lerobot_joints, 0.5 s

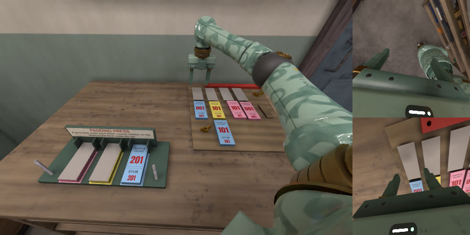R joints 108 52 -79 53 130 -128 86, 610 -494 86, -1 0 -100, -64 -77 1, 62. L joints -33 76 64 139 147 -136 89, 320 403 58, 0 0 -100, 0 -100 0, 110. Torso joints 195. Base. Head -37 41. Camera 200 -51 385, 60 -45 -66, -60 -80 0
{"right_j1.pos": 108.5, "right_j2.pos": 51.8, "right_j3.pos": -79.4, "right_j4.pos": 53.0, "right_j5.pos": 129.7, "right_j6.pos": -128.4, "right_j7.pos": 86.2, "right_grip.pos": 56, "left_j1.pos": -33.0, "left_j2.pos": 76.3, "left_j3.pos": 64.4, "left_j4.pos": 138.9, "left_j5.pos": 147.0, "left_j6.pos": -136.2, "left_j7.pos": 89.4, "left_grip.pos": 100, "t1.pos": 195.2, "forward.pos": 0.0, "left.pos": 0.0, "turn_left.pos": 0.0, "pan.pos": -36.8, "tilt.pos": 41.5}

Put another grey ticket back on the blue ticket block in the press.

{"right_j1.pos": 105.7, "right_j2.pos": 52.2, "right_j3.pos": -78.4, "right_j4.pos": 53.4, "right_j5.pos": 126.1, "right_j6.pos": -124.4, "right_j7.pos": 82.9, "right_grip.pos": 56, "left_j1.pos": -33.0, "left_j2.pos": 76.3, "left_j3.pos": 64.3, "left_j4.pos": 138.9, "left_j5.pos": 146.9, "left_j6.pos": -136.2, "left_j7.pos": 89.4, "left_grip.pos": 100, "t1.pos": 195.2, "forward.pos": -0.1, "left.pos": -0.1, "turn_left.pos": 0.0, "pan.pos": -36.8, "tilt.pos": 41.5}
